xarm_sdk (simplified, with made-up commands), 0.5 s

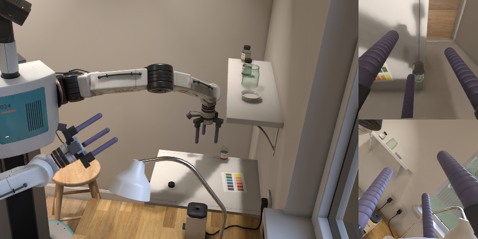R 512 141 484, 16 90 41, -24 -37 90, 89. L 286 816 108, 0 0 -100, -85 53 0, 92. Camera 1595 -473 1202, -67 57 -48, 62 78 5
right.set_servo_cartesian([512.3, 141.0, 484.0, 65.3, 8.9, 166.0])
right.set_gripper_position(653)
left.set_servo_cartesian([285.5, 816.3, 108.2, 179.9, 0.1, -121.9])
left.set_gripper_position(673)

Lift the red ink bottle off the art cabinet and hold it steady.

right.set_servo_cartesian([512.5, 141.8, 483.8, 65.3, 9.0, 166.0])
left.set_servo_cartesian([345.9, 878.4, 80.4, 180.1, -0.1, -122.0])
left.set_gripper_position(546)
